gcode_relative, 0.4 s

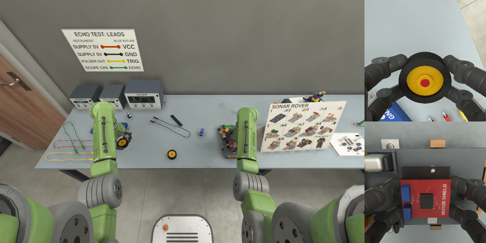R 530 -300 854, 0 -1 -100, -100 -1 0, 47, tips 18 -31 146, 18 32 146, -18 32 146, -18 -31 146. L 492 322 922, 0 0 -100, -86 50 0, 36, tips 19 26 146, 18 -26 146, -18 -27 146, -18 27 146. Base. Head 0 52. Camera 108 1 1598, 62 0 -79, 0 -100 0

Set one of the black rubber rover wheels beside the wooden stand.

T1 G91 G1 X0.0 Y0.0 Z0.0 A0.0 B0.0 C0.0 S51.8
T1 M100 (thumb) 0.0 -12.0 2.4
T1 M100 (index) 0.0 17.5 3.7
T1 M100 (middle) 0.0 16.7 3.3
T1 M100 (ring) 0.0 -16.4 3.3
T2 G91 G1 X0.0 Y0.0 Z0.0 A0.0 B0.0 C0.0 S21.2
